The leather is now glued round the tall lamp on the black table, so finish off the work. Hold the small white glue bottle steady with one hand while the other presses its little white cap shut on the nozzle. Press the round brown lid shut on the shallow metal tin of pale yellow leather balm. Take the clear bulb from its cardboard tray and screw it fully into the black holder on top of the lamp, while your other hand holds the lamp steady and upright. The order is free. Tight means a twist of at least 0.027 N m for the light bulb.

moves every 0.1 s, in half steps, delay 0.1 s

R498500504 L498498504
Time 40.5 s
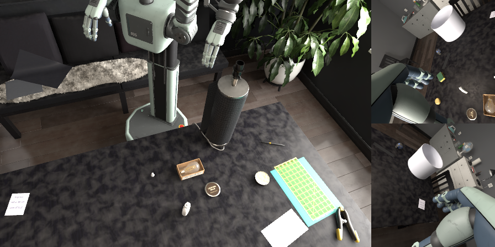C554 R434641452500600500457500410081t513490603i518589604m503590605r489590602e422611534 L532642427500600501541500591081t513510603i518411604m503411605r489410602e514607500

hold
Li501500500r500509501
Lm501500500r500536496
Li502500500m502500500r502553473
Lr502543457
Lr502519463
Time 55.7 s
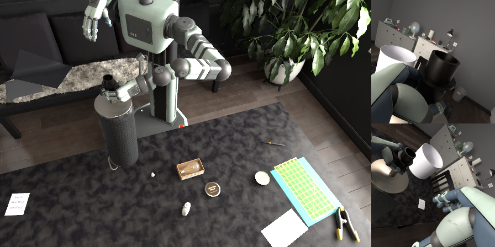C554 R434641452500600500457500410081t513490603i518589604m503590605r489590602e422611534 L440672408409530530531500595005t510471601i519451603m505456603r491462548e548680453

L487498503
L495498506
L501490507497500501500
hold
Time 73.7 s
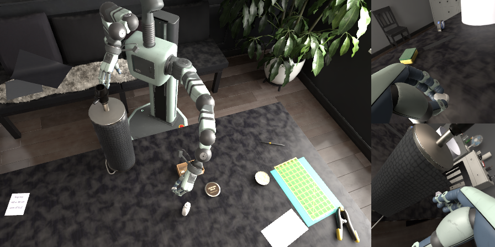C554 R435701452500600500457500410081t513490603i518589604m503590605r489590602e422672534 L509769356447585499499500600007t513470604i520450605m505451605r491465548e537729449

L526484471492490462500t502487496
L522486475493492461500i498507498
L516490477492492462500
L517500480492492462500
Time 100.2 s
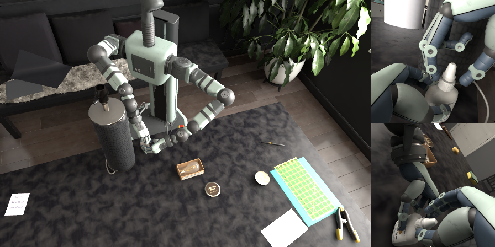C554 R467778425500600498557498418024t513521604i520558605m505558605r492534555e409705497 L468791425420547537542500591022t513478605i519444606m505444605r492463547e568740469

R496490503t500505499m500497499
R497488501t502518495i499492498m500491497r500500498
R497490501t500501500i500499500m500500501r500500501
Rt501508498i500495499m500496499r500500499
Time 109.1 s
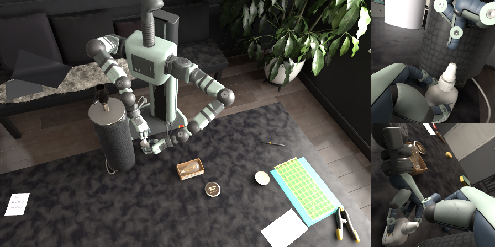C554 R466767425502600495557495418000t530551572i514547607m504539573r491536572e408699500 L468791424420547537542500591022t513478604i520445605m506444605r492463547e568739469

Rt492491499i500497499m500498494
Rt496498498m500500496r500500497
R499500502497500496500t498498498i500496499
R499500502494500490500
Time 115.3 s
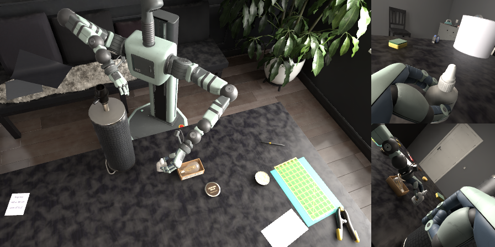C554 R445733460526594479552467421000t518537567i514541605m505537563r492534556e369686538 L495777384414547480479502598022t513478605i519444605m506444605r492463547e571738473

L550504429500462500500
L546504436500462500500
L541504442500464500500
L538504448500464500500
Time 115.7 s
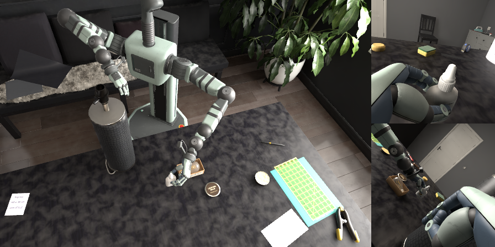C554 R445733460526594479552467421000t518537567i514541605m505537563r492534556e369686538 L505778370421548461456502590022t513478605i519444605m506444605r492463547e568736469

L534504450500462500500
L532504456500462500500e469504468
L529504456499462502500e463500467
L528510458501462503500e457500462
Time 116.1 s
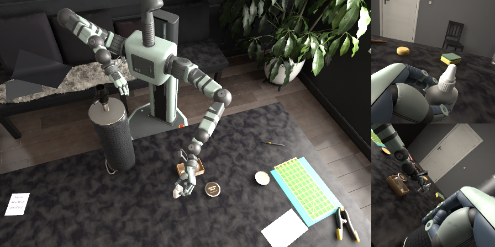C554 R445733460526594479552467421000t518537567i514541605m505537563r492534556e369686538 L513779358434548441434502575022t513478605i519444605m506444605r492463547e562735463

L525508459499464502500
L524516463500464500500
L521522468499468502500
L518528473501472503500
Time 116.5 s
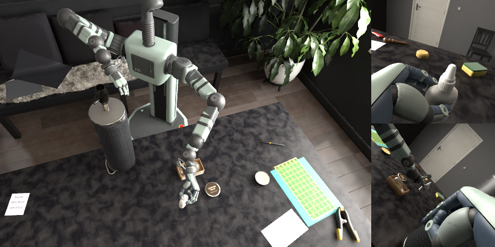C554 R445733460526594479552467421000t518537567i514541605m505537563r492534556e369686538 L519782348452547426417501555022t513478605i519444605m506444605r492463547e553736456

L513532484502480501500
L506530492500490500500
L503518499
hold
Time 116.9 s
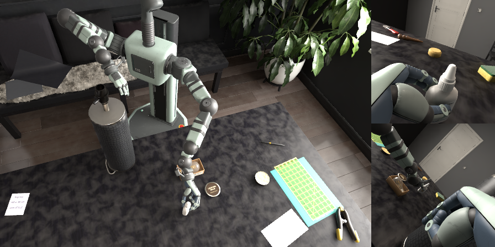C554 R445733460526594479552467421000t518537567i514541605m505537563r492534556e369686538 L523789344463547420409500542022t513478605i519444605m506444605r492463547e544739451

hold
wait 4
L498496504
hold
hold
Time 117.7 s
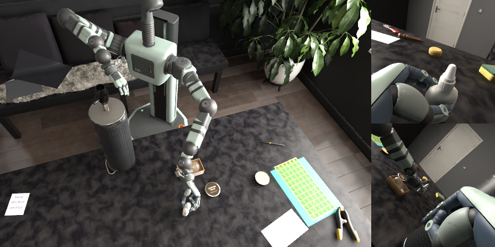C554 R445733460526594479552467421000t518537567i514541605m505537563r492534556e369686538 L523790344463547420409500542022t513478605i519444605m506444605r492463547e544739451

hold
L501498503
L501502503
L500504504
L498506504
L498504504
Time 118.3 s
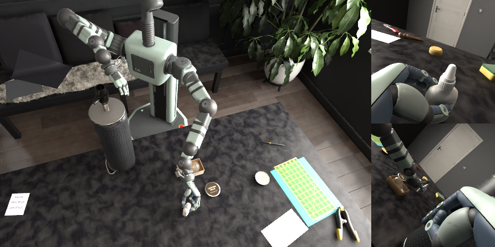C554 R445733460526594479552467421000t518537567i514541605m505537563r492534556e369686538 L523791344463547420409500542022t513478605i519444605m506444605r492463547e544740451

L499504502
L499506502
L498496504t500486496i499508498m499505499
hold
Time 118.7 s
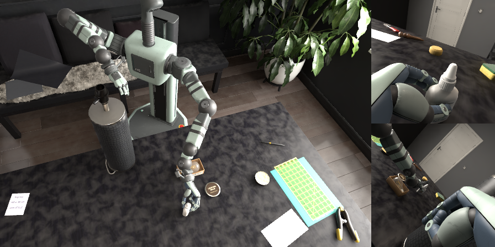C554 R445733460526594478552467421000t518537567i514541605m505537563r492534556e369686538 L523791344463546420409500542022t514478605i520444605m506444605r492463547e544740451

hold
L499498502
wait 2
L499498502t501491498i500505499m500503499
Lt500499500i500501500m500501500
Lt500501500i500499500m500499500
hold
Lt500501500i500499500m500499500
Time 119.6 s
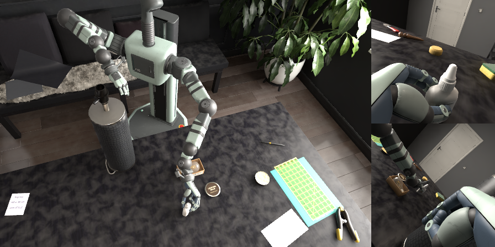C554 R445733460526594479552467421000t518537567i514541605m505537563r492534556e369686538 L523791344463547420409500542026t513481605i520443606m505442605r492463547e544740451

Li500499500m500499500
Lt500504500i500496500m500496500
Lt500507500i500492500m500492500r500502503
Lt500509500i500490500m500490500r500501504
Lt500510500i500489500m500489500r500501504
Lt500510500i500489500m500489500r500501505
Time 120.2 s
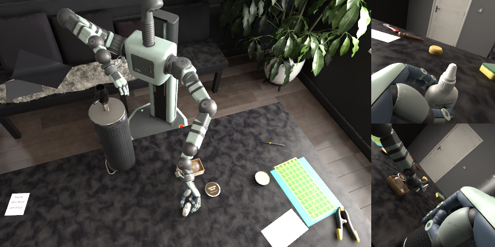C554 R445733460526594479552467421000t518537567i514541605m505537563r492534556e369686538 L523791344463547420409500542042t513488605i520433606m505433605r492465550e544740451

Lt500511500i500489500m500489500r500501504
Lt500511500i500489500m500489500r500501503
Lt500511499i500490499m500489500r500500502
Lt500511498i500490498m500490500r500500501
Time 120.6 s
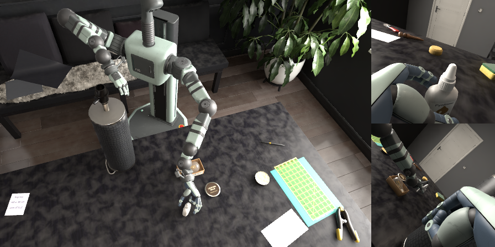C554 R445733460526594479552467421000t518537567i514541605m505537563r492534556e369686538 L523791344463547420409500542067t513500605i520420606m505421605r492466554e544740451

hold
Lt500504499
hold
hold
hold
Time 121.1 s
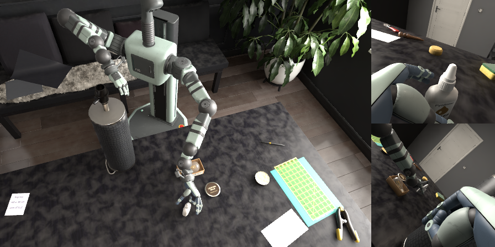C554 R445733460526594479552467421000t518537567i514541605m505537563r492534556e369686538 L523791344463547420409500542081t513511603i520411604m505411605r492466555e544740451

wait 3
L500496504
hold
L500496504
L502492510
L510484525
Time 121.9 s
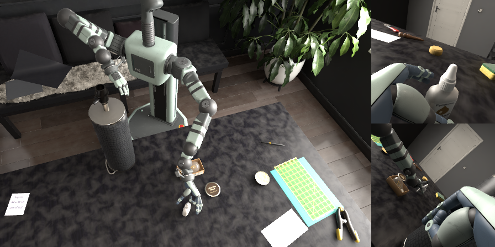C554 R445733460526594479552467421000t518537567i514541605m505537563r492534556e369686538 L523791344463547420409500542081t513511603i520411604m505411605r492466555e545739451

L520474540501500498500
L532466557507502495500
L537466559514506491500
L534474547520510488500
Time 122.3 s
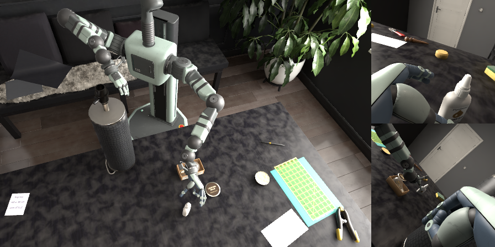C554 R445733460526594479552467421000t518537567i514541605m505537563r492534556e369686538 L528786353463550422410501543081t513511603i520411604m505411605r492466555e553736456

L529484531524514483500
L524490519526516480500
L523494516528516481500
L526494515527514482500
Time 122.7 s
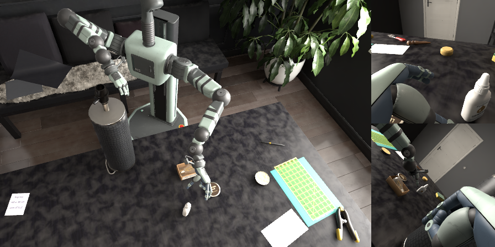C554 R445733460526594479552467421000t518537567i514541605m505537563r492534556e369686538 L534784360463570438416503554081t513511603i520411604m505411605r492466555e561732463

L528494515527514482500
L528496515528514481500
L532498516526514480500
L543500522525514481500
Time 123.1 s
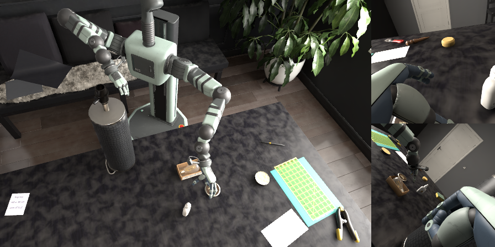C554 R445733460526594479552467421000t518537567i514541605m505537563r492534556e369686538 L540784363467583455421503561081t513511603i520411604m505411605r492466555e560730463

L552502529525512481500
L554502530521510481500
L545502525517508484500
L531502518513506488500
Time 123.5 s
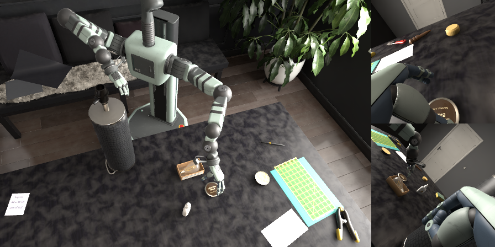C554 R445733460526594479552467421000t518537567i514541605m505537563r492534556e369686538 L551785369476593472427502568081t513511603i520411604m505411605r492466555e561728464

L517498511508504493500
hold
hold
hold
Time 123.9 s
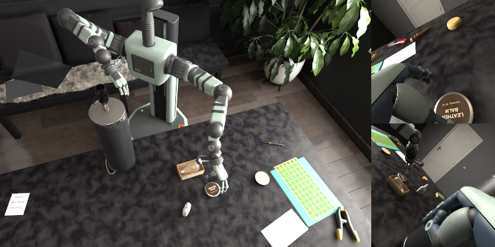C554 R445733460526594479552467421000t518537567i514541605m505537563r492534556e369686538 L554785370479595477429501570081t513511603i520411604m505411605r492466555e562728464

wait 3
Li498500500m499512500
Li495500500m499538488
Li494500500m500548468
Li495501500m501534462
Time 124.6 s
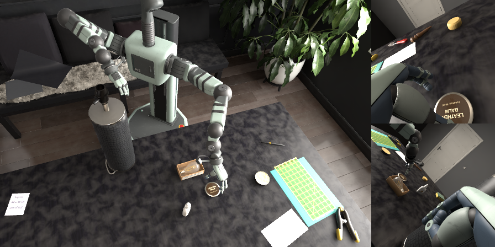C554 R445733460526594479552467421000t518537567i514541605m505537563r492534556e369686538 L554785370479595477429501570073t513511603i517410604m504439599r492466555e561728464

Lm501514474
hold
Lm500502494
hold
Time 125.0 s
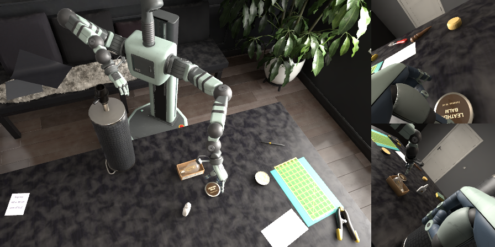C554 R445733460526594479552467421000t518537567i514541605m505537563r492534556e369686538 L554785370479595477429501570061t513511603i513411604m505463566r492466555e561728464

L501510503
L501530503m500500499
L501548503
L501556503
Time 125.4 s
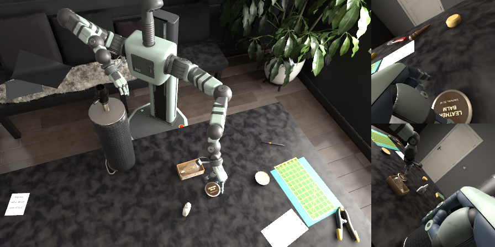C554 R445733460526594478552467421000t518537567i514541605m505537563r492534556e369686538 L555790370479595477429501570061t513511603i513411604m505464563r492466555e561728464

L501550503
L499538502
L499520502
L498506504
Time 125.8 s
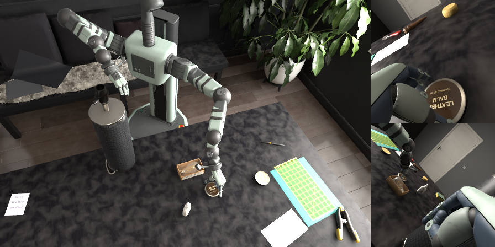C554 R445733460526594479552467421000t518537567i514541605m505537563r492534556e369686538 L555800370479595477429501570061t513511603i513411604m505464563r492466555e561732463

hold
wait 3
Lt500498501i500501501
Lt500495501i500504501
Li500505501
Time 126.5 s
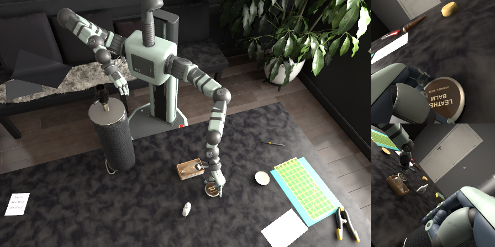C554 R445733460526594479552467421000t518537567i514541605m505537563r492534556e369686538 L555800370479595477429501570060t513510603i513412604m505464563r492466555e561732463

Lt500494501i500504501
Lt500494502i500503501
Lt500491503i500506501m500500498r500500499
L501496503t499491503r500500498
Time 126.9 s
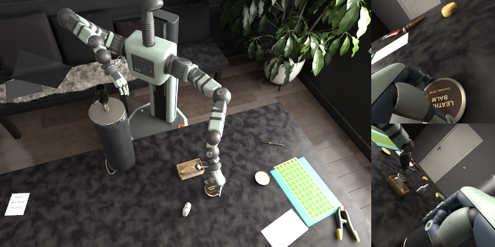C554 R445733460526594479552467421000t518537567i514541605m505537563r492534556e369686538 L555800370479595477429501570057t513509603i513416606m505464563r492466555e561732463

L504476502t499492502m500500497
L510454503502498501500t499491502i500508502r500500498
L536442509506496505500t500490502i500511502m500500498r500500498
L568444517509492509500t500489502i500513502m500500498
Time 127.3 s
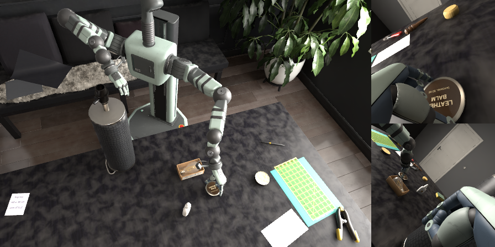C554 R445733460526594479552467421000t518537567i514541605m505537563r492534556e369686538 L556794371479595478428500570054t513507604i513416605m505464559r492466553e562730464

L592454522512488513500t500488502i500514502m500500498r500499498
L600466524512486513500t500485503i500514502m500500498
L604472524508484511500t500484503i500514502m500500498r500499498
L604472526505482507500t501482503i501516502
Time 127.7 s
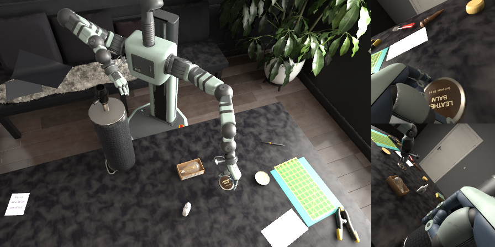C554 R445733460526594478552467421000t518537567i514541605m505537563r492534556e369686538 L573786374472595483424489564054t513507604i513418606m505463557r492465551e563728465

L603470528501480503500
L602468530496480498500t501481503i501519502m500499498r500500499
L603470532492482494500t501480503i500521502r500500498
L599470530490486488500t501479503i500522502
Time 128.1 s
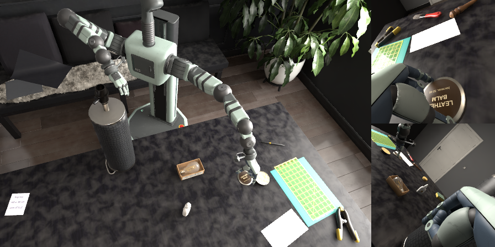C554 R445733460526594479552467421000t518537567i514541605m505537563r492534556e368686538 L597780380473594479415487551053t513506605i513417606m505463555r492465549e561726464

L589472528492496485500e500508496
L575476525493506483500
L553482518496510487500t501478503m500500499r500499499
L534486513497510489500
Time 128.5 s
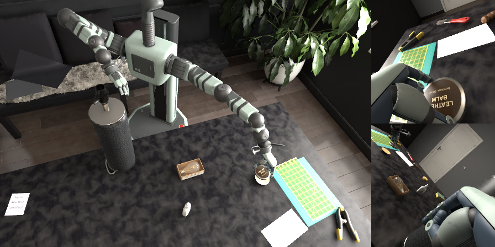C554 R445733460526594479552467421000t518537567i514541605m505537563r492534556e368686538 L614775384481595474414497550054t513507604i512418606m505462554r492465548e562727465

L515492506
hold
hold
hold
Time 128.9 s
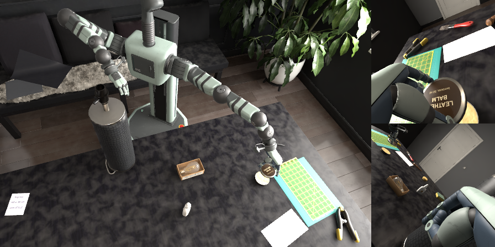C554 R445733460526594479552467421000t518537567i514541605m505537563r492534556e368686538 L619774385484595473416501554054t513506604i512418606m505462553r492464547e560728463

hold
hold
L495522509499500497500
L493544510497500492500
L493556510495500488500
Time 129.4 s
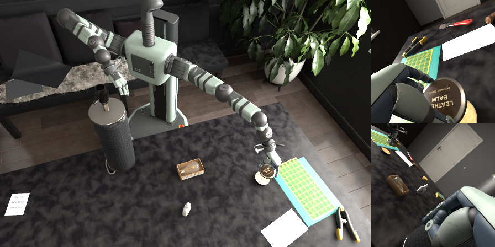C554 R445733460526594479552467421000t518537567i514541605m505537563r492534556e368686538 L619778386486595473416503554054t513506604i512418606m505462553r492464547e564728466

L491564509493500487500
L490560506494500490500
L491546504495500493500
L494524504
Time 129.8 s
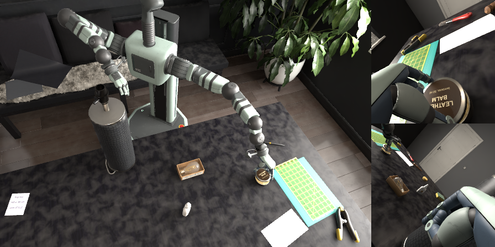C554 R445733460526594479552467421000t518537567i514541605m505537563r492534556e368686538 L617791386494595469417512554054t513506604i512418606m505462553r492464547e575738479

hold
hold
hold
L499498502
L501500503
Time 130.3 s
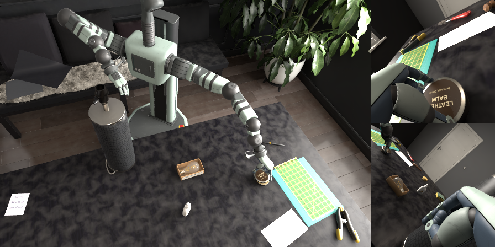C554 R445733460526594479552467421000t518537567i514541605m505537563r492534556e368686538 L617793387494595469417513554054t513506604i512418606m505462553r492464547e575739480

L501502503
L501504503
hold
L500502504
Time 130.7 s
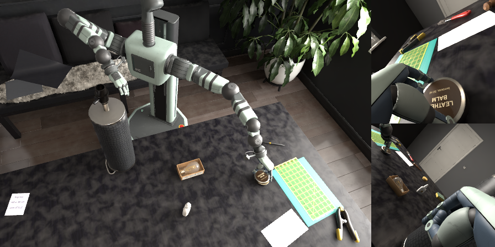C554 R445733460526594479552467421000t518537567i514541605m505537563r492534556e368686538 L618794386494595469417513554054t513506604i512418606m505462553r492464547e575739479

L498504504
L498504504
L498502504499500497500
L498496504500500500500
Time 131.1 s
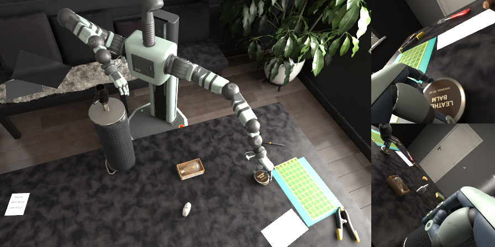C554 R445733460526594479552467421000t518537567i514541605m505537563r492534556e368686538 L618795386494595469417513554054t513507604i512418606m505462553r492464547e575739479

hold
L499498502500500500500
hold
hold
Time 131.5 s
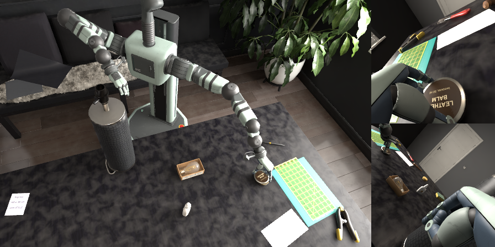C554 R445733460526594479552467421000t518537567i514541605m505537563r492534556e368686538 L618795386494595469417512554054t513507604i512418606m505462553r492464547e575739479

hold
L500494504498502499500
L501492503
L502494501
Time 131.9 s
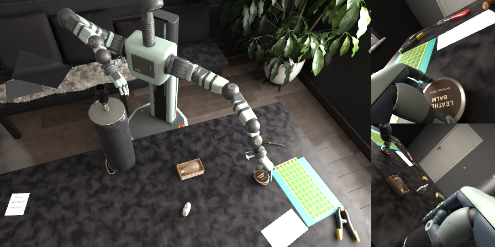C554 R445733460526594479552467421000t518537567i514541605m505537563r492534556e368686538 L618794386494595468417513554054t513507605i512418606m505462553r492464547e575739480

L503494499
L504496500t499478503m500500499
L503496499
L503498499502500501500
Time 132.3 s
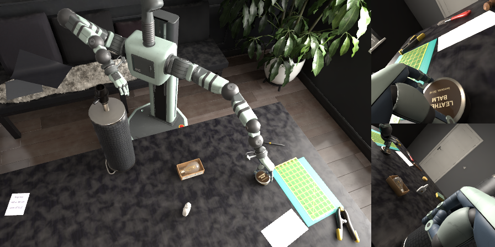C554 R445733460526594479552467421000t518537567i514541605m505537563r492534556e368686538 L619794386494595468417513554054t512506604i512418606m505462553r492464547e574738478

L504498500503500504500
L504500502504500506500
L502500501505500507500
L502500501505500507500
